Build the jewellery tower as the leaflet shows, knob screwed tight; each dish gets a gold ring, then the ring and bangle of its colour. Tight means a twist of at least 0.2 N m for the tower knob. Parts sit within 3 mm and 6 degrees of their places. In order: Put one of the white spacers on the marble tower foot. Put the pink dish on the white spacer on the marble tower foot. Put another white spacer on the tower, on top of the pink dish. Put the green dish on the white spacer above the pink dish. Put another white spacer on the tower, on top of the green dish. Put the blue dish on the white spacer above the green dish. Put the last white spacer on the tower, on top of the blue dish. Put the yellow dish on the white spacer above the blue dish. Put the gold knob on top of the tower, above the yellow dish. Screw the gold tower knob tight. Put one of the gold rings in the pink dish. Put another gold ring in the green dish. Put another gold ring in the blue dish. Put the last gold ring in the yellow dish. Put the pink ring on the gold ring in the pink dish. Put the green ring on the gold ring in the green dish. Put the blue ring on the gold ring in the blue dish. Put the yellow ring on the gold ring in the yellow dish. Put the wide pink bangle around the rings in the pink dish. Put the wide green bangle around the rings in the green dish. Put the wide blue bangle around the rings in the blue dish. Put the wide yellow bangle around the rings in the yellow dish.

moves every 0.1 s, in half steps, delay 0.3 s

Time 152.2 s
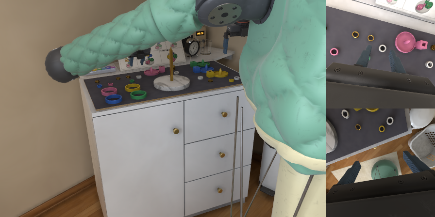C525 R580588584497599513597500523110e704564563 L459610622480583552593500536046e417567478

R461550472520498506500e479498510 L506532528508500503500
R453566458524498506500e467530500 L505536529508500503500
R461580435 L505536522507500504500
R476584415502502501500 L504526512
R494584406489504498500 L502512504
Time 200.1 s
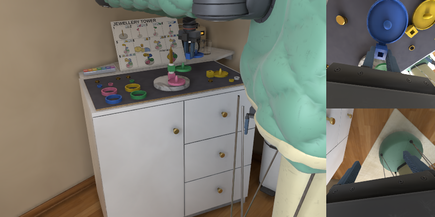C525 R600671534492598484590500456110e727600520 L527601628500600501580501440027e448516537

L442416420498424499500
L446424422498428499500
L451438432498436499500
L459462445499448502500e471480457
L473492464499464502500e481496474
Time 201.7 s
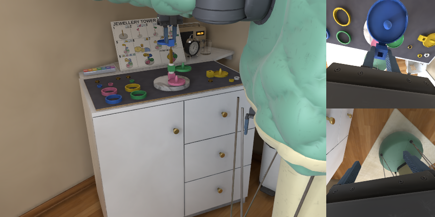C525 R600671534492598484590500456110e727601520 L504578597500600500593500537027e420503505

L506498499
hold
hold
hold
L501504498
L502510497
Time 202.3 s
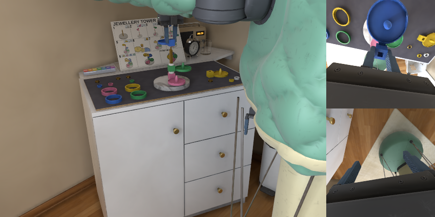C525 R600671534492598484590500456110e727601520 L505578598500600500593500537027e420503506

L502518497
L502524497
L501532498
L501538498
L501546498e511514516
L502556497
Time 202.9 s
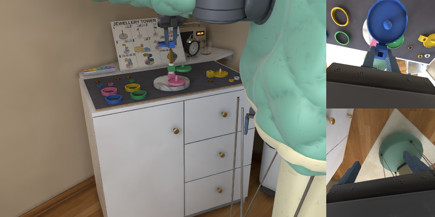C525 R600671534492598484590500456110e727601520 L505581597500600500593500537027e420504506

L502558497
L502554497
L502538497
L502522497
L504508498
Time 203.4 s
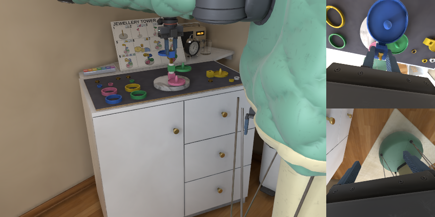C525 R600671534492598484590500456110e727601520 L505593598500600500593500537027e421509508

hold
hold
L502500497500500500514
hold
hold
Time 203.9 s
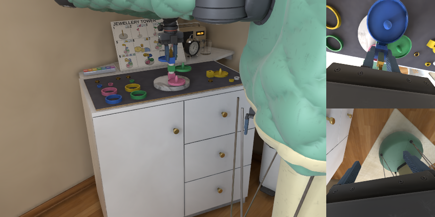C525 R600671534492598484590500456110e727601520 L505599598500600500593500537027e421512508

hold
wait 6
L504498491
L509500479
L518500464
L530502453500500500504e500500500
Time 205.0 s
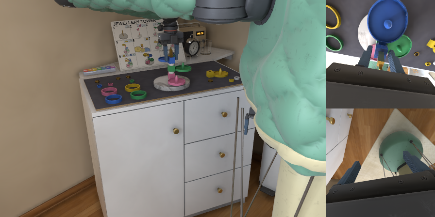C525 R600671534492598484590500456110e727601520 L505599597500600500593500537041e421512508

L548504459500502500500e512500518
L567508477500506500500e527502539
L594512501500510500500e549508568
L609518523500512500500e568512589
L618520535500514500500e583516596
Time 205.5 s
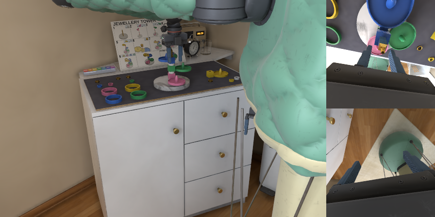C525 R600671534492598485590500456110e727601520 L510599589500600500593500536045e420512507

L623520539502518501500e590514596
L624526537502526501500e597516596
Re497498505 L621526538503532499500e598520587
L619528537501538498500e601526580
L622530536501542498500e608526577
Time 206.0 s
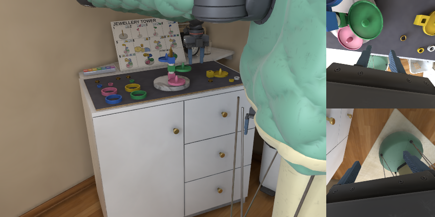C525 R600672534492598484590500456110e727601520 L537604595500600500597500525045e437514527

L619538534500540500500e611530572
L618538536503536499500e612532563
L605540532501524498500e604536553
L588538526500510500500
L560536515500500500500
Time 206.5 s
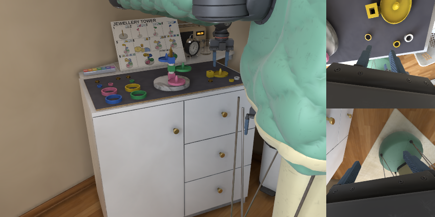C525 R600671534492598484590500456110e727601520 L568611605500600500600500493045e463519547

L533522507501496498500
L511512502501496498500
hold
L499500497
hold
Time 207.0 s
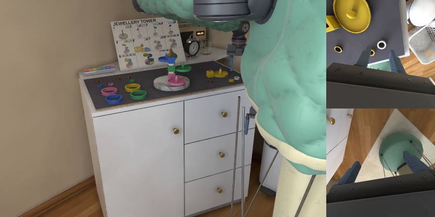C525 R600671534492598484590500456110e727601520 L588620611500600500599500483045e481526556

hold
hold
L497500498
L494502498
hold
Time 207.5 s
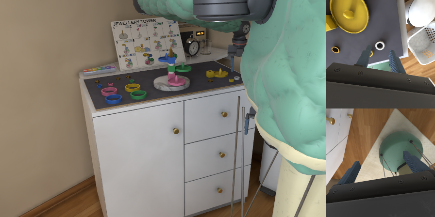C525 R600671534492598484590500456110e727601520 L589620611500600500599500484045e482526556

hold
L499500497
hold
L499504497
L499512497
L498526496
L498540496
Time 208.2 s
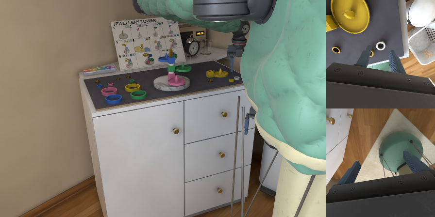C525 R600671534492598484590500456110e727601520 L588620611500600500599500484045e482526556

L499544497e517524504
L499534497
L498520499502498501478
hold
L499504497500500500500
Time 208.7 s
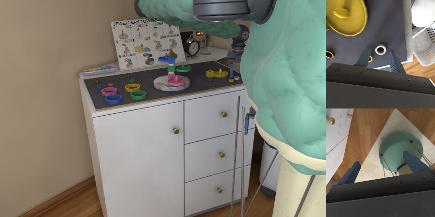C525 R600671534492598484590500456110e727601520 L589629611500600500599500484045e483530556

hold
hold
L498500499500500500496
hold
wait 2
L498492496
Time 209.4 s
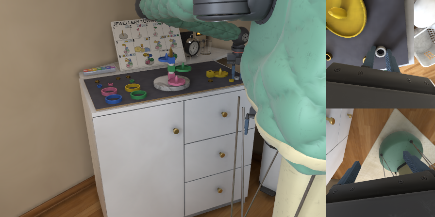C525 R600671534492598484590500456110e727601520 L589630611500600500599500484027e484531556

L496482495
L486466496501498498500
L473452494500496500500
L449440491500492500500e453464484
L428436487500488500500e441462476
L408438483500484500500e423464464
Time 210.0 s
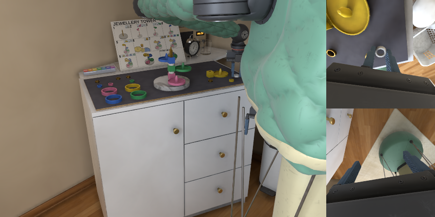C525 R600671534492598484590500456110e727601520 L587626611500600500599500485027e482530556

L399438482500482500500e422466459
Re498504506 L392442480500480500500e416466453
L395436482498480499500e420460451
L394440479497480501500
L397436483499482502500
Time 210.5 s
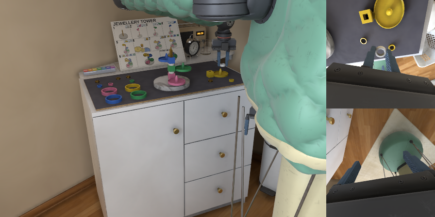C525 R600671534492598484590500456110e727600520 L566609607500600501600500498027e464520547

L398438481499482502500
L393438481500482500500e430468436
L396438480500482500500e435468434
Re495496504 L393438481500482500500e438472434
L398442481499482502500e446478436
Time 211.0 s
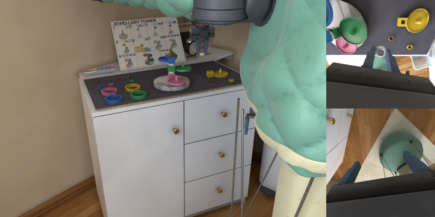C525 R600671534492598484590500456110e727601521 L539593603500600500599500515027e442510532

L403442485499482502500e453480441
L413460484500484500500e459488445
L432480487500488500500
L456502491499492502500
L477520495499494502500
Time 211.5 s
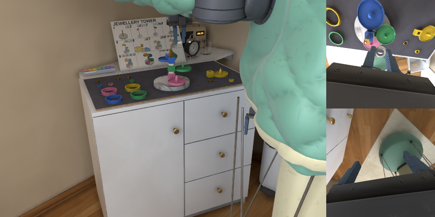C525 R600671534492598484590500456110e727600521 L513578599500600500595500531027e425503513

L494528498
L501522498
L502512497
hold
hold
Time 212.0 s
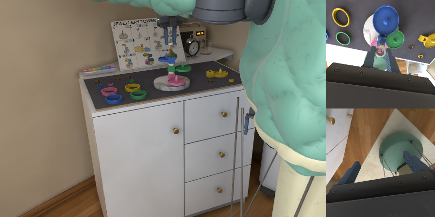C525 R600671534492598484590500456110e727601521 L504580597500600500593500536027e420504506

hold
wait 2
L506500499
L507500500
hold
hold
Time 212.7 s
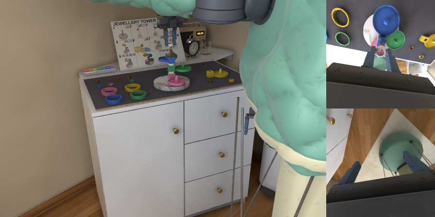C525 R600671534492598484590500456110e727601521 L504581597500600500593500536027e420504506

hold
L502504497
L502508497
L501518498
L501524498
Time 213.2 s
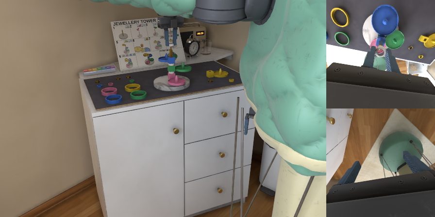C525 R600671534492598484590500456110e727601521 L505581597500600500593500536027e420504506

L503532499
L504534498
L502540497e507512512
L501540498e507512512
L503530499e507512512
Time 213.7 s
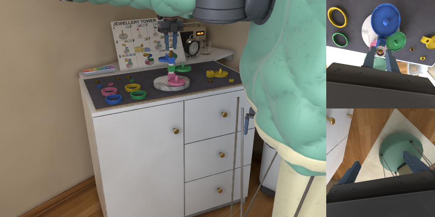C525 R600671534492598484590500456110e727601521 L505587598500600500593500536027e420507507

L502520497500500500513e508510513
L501510498
hold
hold
hold
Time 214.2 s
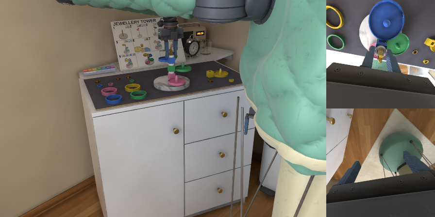C525 R600671534492598484590500456110e727600521 L505594597500600500593500536039e421509508

hold
L500494504
L497486512500502500508
L504476531502506501500
L516472546504508500500
L542480556506508502500
L565498558503506502500e559500574
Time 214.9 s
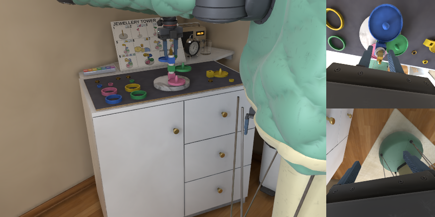C525 R600671534492598484590500456110e727600520 L504593600500600500594500535040e421509508

L587524554502500501500e572506584
L599544545500494500500
L606558535498492499500
L606564531498492499500e587538580
L605566525e588538574
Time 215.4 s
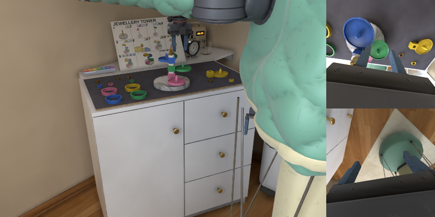C525 R600671534492598484590500456110e727601521 L518593614499600502595500532048e432508521

Re496498502 L607568522500498500500e592544571
L598564518e585546560
L583562516498500499500e577546550
L556538513
L532524506
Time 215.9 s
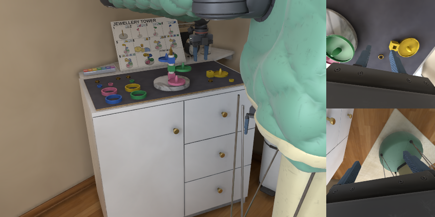C525 R600671534492598485590500456110e727599520 L545609622499600500593501536048e452516540

L514512500
hold
hold
L497502498
hold
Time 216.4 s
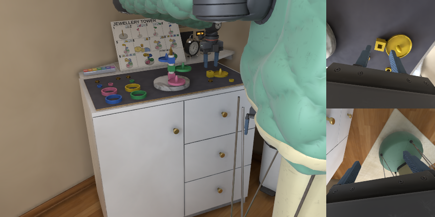C525 R600671534492598484590500456110e727601520 L556617624500600500593501536048e464523547

hold
L497500498
L495500497
L495500497
hold
hold
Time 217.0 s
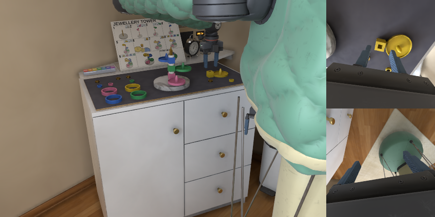C525 R600671534492598484590500456110e727601520 L556617624500600500593500536048e464523547

L499502497
L499510497
L498520499
L498534499
L499542497
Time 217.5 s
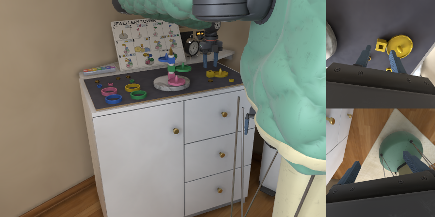C525 R600671534492598484590500456110e727601520 L556618624500600500593500536048e463524547

L499540497e514522504
L499528497503500499474e513514506
L498514499
L499508497
hold
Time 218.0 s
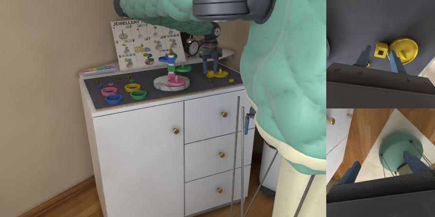C525 R600671534492598484590500456110e727600520 L556626624500600500593500536048e464528547

hold
hold
L499500497500500500492
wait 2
L498492499
L497482498500502500500
L492464495500512500500
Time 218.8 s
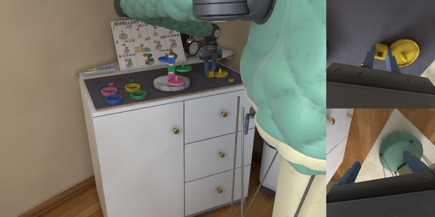C525 R600671534492598484590500456110e727601520 L556627624500600501593500536027e465528547

L484450487500524500500
L473438480500544500500
L463436476500558500500e465464480
L454432472500570500500e462458478
L453434470500576500500e460462474
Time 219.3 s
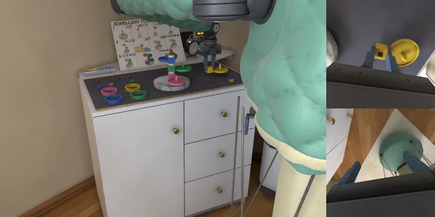C525 R600671534492598484590500456110e727601520 L554619623500600501597500525027e462525546

L451436468500580500500e456468469
L450432470500578500500e460468469
L452436471500576500500e461468468
L452434471500578500500e459468464
L451438469499578502500e464478467
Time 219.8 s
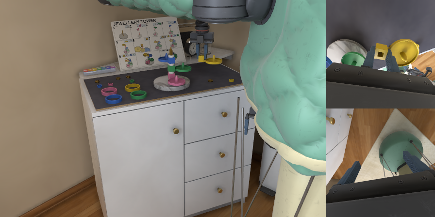C525 R600671534492598484590500456110e727601520 L542602616501600501592500461027e449514538

Re497496505 L447436471499580502500e463476464
L447444471499578502500e465476463
L449448472500580500500e468484465
L450448475500580500500e467482462
L451456473499580502500e473488468
